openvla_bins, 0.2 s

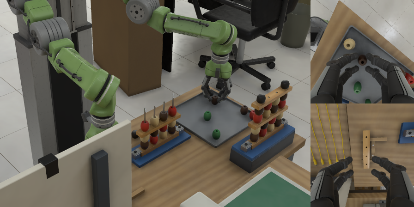R -136 170 1317, -3 83 56, 74 -36 57, 45, tips 18 -30 147, 18 31 146, -18 31 146, -18 -31 146. L 220 -29 1784, -3 83 56, 98 15 -16, 16, tips 19 16 146, 18 -16 147, -18 -16 147, -18 16 146. Base. Camera 1019, 3 -82 -57

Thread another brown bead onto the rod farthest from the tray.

128 128 128 128 128 128 92 128 128 128 128 128 128 128 128 128 128 128 128 128 135 133 128 128 128 16 128 126 129 128 131 128 128 131 128 128 126 129 128 128 128
